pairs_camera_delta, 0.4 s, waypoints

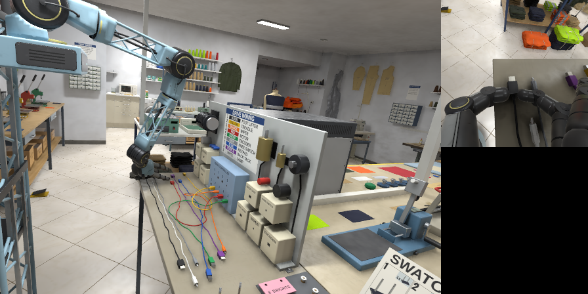R -426 174 1427, -12 51 85, 97 -11 21, 14, tips 0 -22 158, 30 122 159, 0 16 158, -30 119 162. Base. Camera 565, 11 -96 -24

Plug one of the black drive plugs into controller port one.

position x=+3 y=-21 z=-5 rotation rx=+0.0 ry=+0.1 rz=-0.1 grip=-14 thumb thumb_x=+0 thumb_y=+15 thumb_z=-8 index index_x=+0 index_y=-13 index_z=+10 middle middle_x=+0 middle_y=-21 middle_z=-10 ring ring_x=+0 ring_y=-12 ring_z=+9 | base forward=+0 left=+0 turn_left=+0.0
